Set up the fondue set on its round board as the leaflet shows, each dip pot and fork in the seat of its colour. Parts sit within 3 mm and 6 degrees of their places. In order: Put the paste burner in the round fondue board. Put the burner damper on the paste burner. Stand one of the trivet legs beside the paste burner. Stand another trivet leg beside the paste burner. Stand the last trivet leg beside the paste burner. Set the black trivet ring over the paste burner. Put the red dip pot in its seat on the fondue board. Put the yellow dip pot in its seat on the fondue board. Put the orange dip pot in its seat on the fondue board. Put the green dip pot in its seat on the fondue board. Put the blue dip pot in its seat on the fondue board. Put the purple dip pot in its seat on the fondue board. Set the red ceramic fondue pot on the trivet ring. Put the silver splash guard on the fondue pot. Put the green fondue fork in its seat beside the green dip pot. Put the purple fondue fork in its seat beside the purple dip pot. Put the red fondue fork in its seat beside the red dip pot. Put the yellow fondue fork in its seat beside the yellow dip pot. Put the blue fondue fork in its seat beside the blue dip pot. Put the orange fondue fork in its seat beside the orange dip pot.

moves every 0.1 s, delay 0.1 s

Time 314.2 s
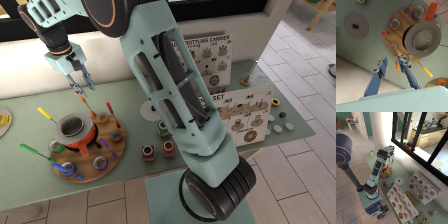C554 R419616362499600500455500411036e489517315

R531505485499492499500
R525505488500494499500
R516506493
R509506496
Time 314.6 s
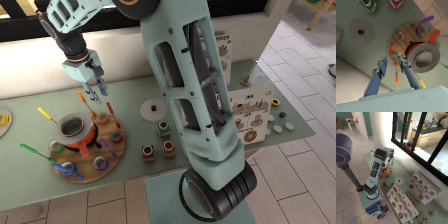C554 R433618356500600500467500406036e498509310

R504504498499500500500
hold
hold
R499500500
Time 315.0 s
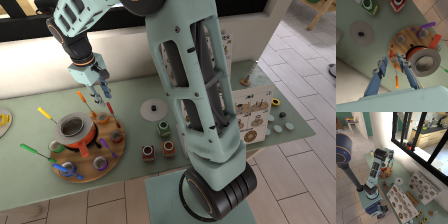C554 R436620355499600500468500405036e499508309

hold
hold
R500506500
R500513500
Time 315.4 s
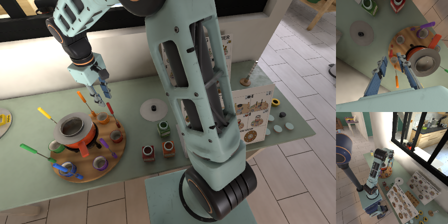C554 R436620355500600500468499405036e499509309

R500519500
R500521500
R501517500
R501511500
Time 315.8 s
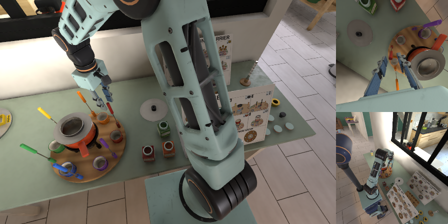C554 R436627355500600499468499405036e497511312

hold
hold
R499500500500500500480
hold
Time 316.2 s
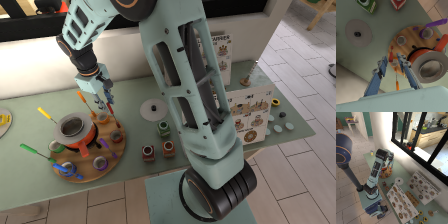C554 R436630355500600500468499405036e496512313

R500500500
hold
hold
hold
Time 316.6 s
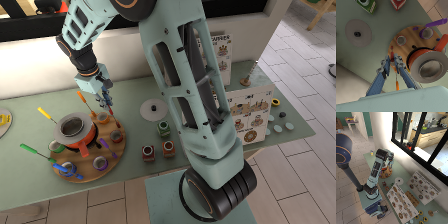C554 R436630354500600499468499405016e496512313

hold
hold
hold
hold
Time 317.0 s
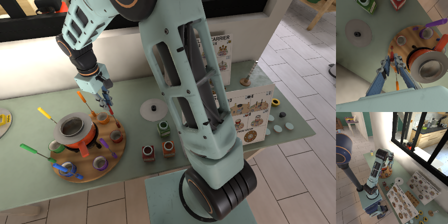C554 R436630354500600499468499405016e496512313

R500500500500500500514
hold
hold
hold
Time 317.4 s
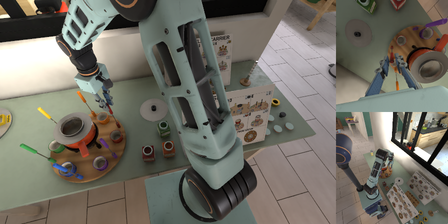C554 R436630354500600499468499405028e496512313

R500497500
R500485500
R500471499500500500540
R504461496500500500540
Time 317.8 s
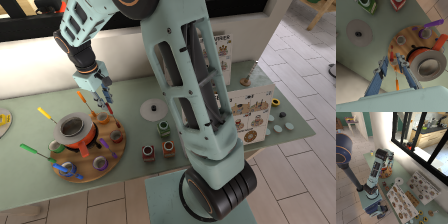C555 R436626354500600500468499405030e497511312

R508458493500500500540
R510463491500500500537
R510472490
R508481492
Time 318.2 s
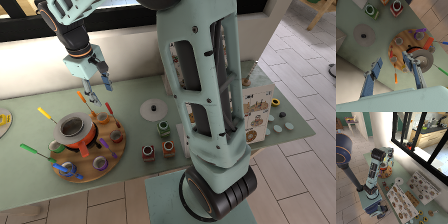C554 R439609351499600500468500405078e504505304

R505489494
R503495497
R501499499
hold
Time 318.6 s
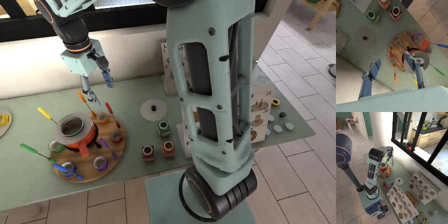C554 R441605349499600500468500405080e507502300

hold
hold
R497500503500497500460
R494501505500493500460
R493504506500488499460
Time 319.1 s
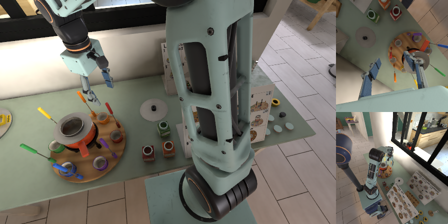C554 R440605350499600500471500404076e506503301

R493506506500484500466
R494507506500482500500
R495509505500481500500
R495510504500481500500
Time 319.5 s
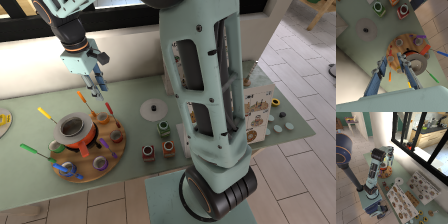C554 R438607352500600500491500400036e504505305

R496510503500481500500
R498511502500481500500
R499512501500481501500
R499512501500481501500
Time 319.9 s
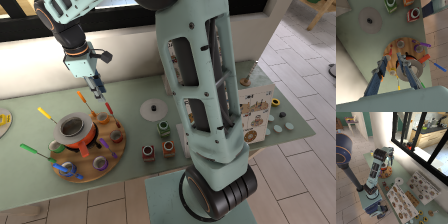C554 R436612354501600499520499402036e503507309

R499511502500482500500
R498510501500485500500
R499509500500488500500
R501509500500492500500
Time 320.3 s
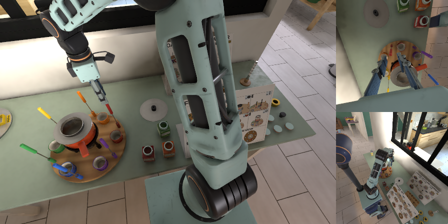C555 R436616354500600499545499411036e503509312

R500509500500495500500
hold
R500502500
hold
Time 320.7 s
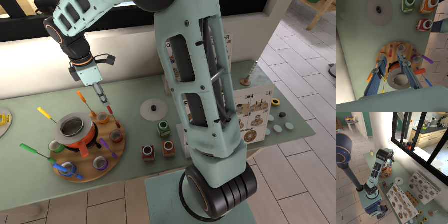C555 R436620354500600499552499415036e502510313

hold
hold
R501506501
R502513502
R502519501
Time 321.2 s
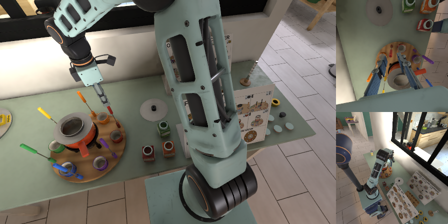C554 R436621354500600500552500415036e502510314

R501520500
R500516500
R500511500
R500505500e501502504
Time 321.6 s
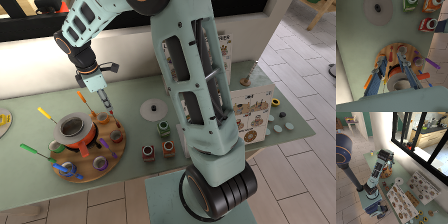C554 R436629355500600499552499415036e500513317

R500502500
hold
R500500500500500500479
hold
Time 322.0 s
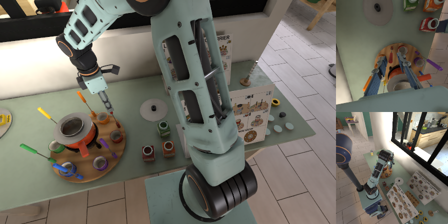C554 R436630355500600499552499415036e500513318

hold
hold
hold
hold
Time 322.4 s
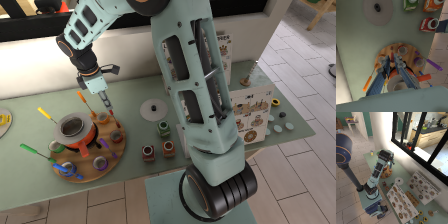C554 R436630355500600499552499415015e500513318

hold
hold
hold
hold
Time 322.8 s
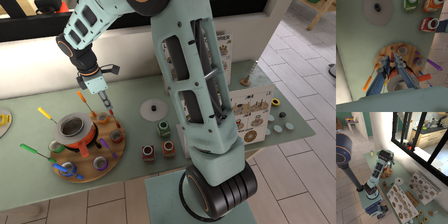C554 R436630355500600499552499415015e500513318

R500500500500500500515
hold
hold
hold
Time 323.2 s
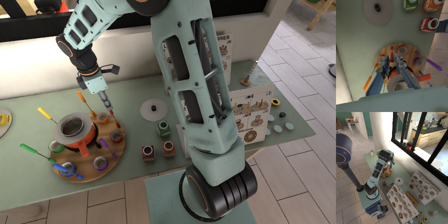C554 R436630355500600499552499415024e500513318

hold
hold
hold
hold
